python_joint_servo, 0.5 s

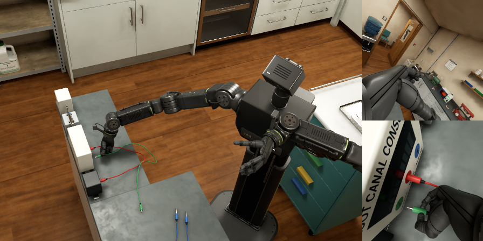R joints 9 56 3 47 73 -59 100, 446 -644 32, 76 37 -53, -34 -46 -82, 2, tips 14 28 90, 17 46 92, 6 39 52, -9 36 47, -18 35 43. L joints 143 41 -98 121 -121 69 -13, 491 41 666, 65 -73 -18, -75 -67 1, 81, tips 13 10 103, 18 -89 104, 3 -90 105, -11 -90 102, -24 -88 86. Torso joints 849. Base. Camera 1260 278 1670, -57 -34 -74, -58 81 7
right.servo_j([0.163, 0.974, 0.059, 0.824, 1.277, -1.036, 1.745])
right.gripper.move(0.002)
right.move_thumb(0.014, 0.028, 0.090)
right.move_index(0.017, 0.046, 0.092)
right.move_middle(0.006, 0.039, 0.052)
right.move_ring(-0.009, 0.036, 0.047)
right.move_little(-0.018, 0.035, 0.043)
left.servo_j([2.492, 0.712, -1.702, 2.110, -2.120, 1.204, -0.232])
left.gripper.move(0.081)
left.move_thumb(0.013, 0.010, 0.103)
left.move_index(0.018, -0.089, 0.104)
left.move_middle(0.003, -0.090, 0.105)
left.move_ring(-0.011, -0.090, 0.102)
left.move_little(-0.024, -0.088, 0.086)
torso.move(0.849)
base.move(0.000, 0.000, 0.000)

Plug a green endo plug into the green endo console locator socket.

right.servo_j([0.423, 0.953, -0.062, 0.599, 1.196, -1.134, 1.731])
right.gripper.move(0.000)
right.move_thumb(0.016, 0.041, 0.084)
right.move_index(0.018, 0.034, 0.084)
right.move_ring(-0.009, 0.035, 0.047)
left.servo_j([2.493, 0.713, -1.701, 2.111, -2.119, 1.205, -0.232])
